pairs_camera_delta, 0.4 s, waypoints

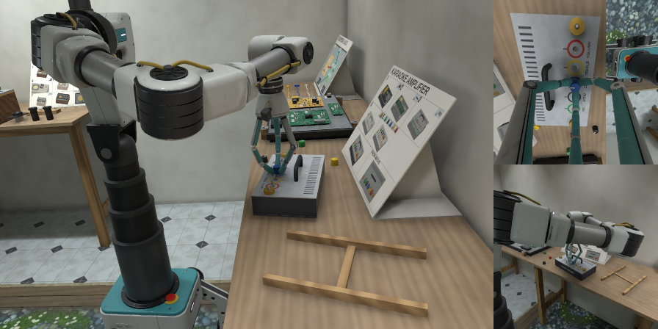R 77 11 994, 10 91 40, -73 -21 65, 15, tips 0 -14 198, 11 6 198, -13 7 198. Base. Camera 471, -9 -92 -38

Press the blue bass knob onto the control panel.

position x=-1 y=-5 z=-2 rotation rx=-0.1 ry=-0.1 rz=+0.3 grip=-15 thumb thumb_x=-1 thumb_y=+20 thumb_z=-7 index index_x=-21 index_y=-12 index_z=-9 middle middle_x=+24 middle_y=-17 middle_z=-11 | base forward=+0 left=+0 turn_left=+0.0
